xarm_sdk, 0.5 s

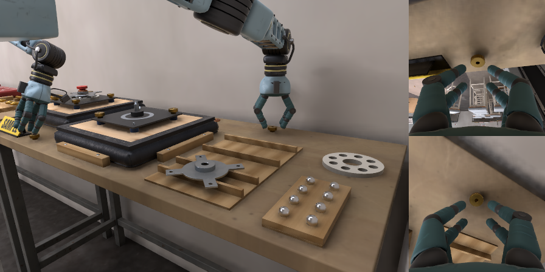R 591 -331 35, 0 0 -100, 48 -88 0, 36, tips 19 -26 131, 19 26 131, -19 25 131, -19 -26 131. L 164 246 41, -43 8 -90, -18 -98 0, 35, tips 18 26 131, 19 -26 131, -19 -26 131, -19 26 131. Base. Camera -182 -669 255, 76 58 -30, 60 -80 -3
right.set_servo_cartesian([591.4, -331.1, 34.6, 179.8, 0.1, 28.8])
right.set_gripper_position(274)
right.move_thumb(18.7, -26.0, 130.7)
right.move_index(18.6, 26.2, 131.1)
right.move_middle(-18.6, 25.4, 130.8)
right.move_ring(-18.6, -25.9, 131.0)
left.set_servo_cartesian([163.8, 245.6, 41.2, 179.8, 26.0, -10.6])
left.set_gripper_position(270)
left.move_thumb(18.1, 25.7, 130.7)
left.move_index(18.6, -26.0, 131.3)
left.move_middle(-18.6, -25.9, 130.7)
left.move_ring(-18.6, 26.1, 131.1)
base.move(0.0, 0.0, 0.0)

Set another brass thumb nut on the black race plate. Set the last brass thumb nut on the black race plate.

right.set_servo_cartesian([591.5, -331.0, 34.9, 179.7, 0.0, 28.8])
right.move_thumb(18.5, -26.2, 130.9)
right.move_middle(-18.6, 24.8, 130.9)
right.move_ring(-18.6, -26.0, 131.0)
left.set_servo_cartesian([162.7, 242.6, 41.0, 179.8, 26.0, -10.6])
left.move_thumb(18.1, 25.8, 130.7)
left.move_index(18.6, -26.2, 131.2)
left.move_middle(-18.6, -25.3, 130.6)
left.move_ring(-18.6, 26.3, 131.1)
base.move(-0.1, 0.0, 0.0)
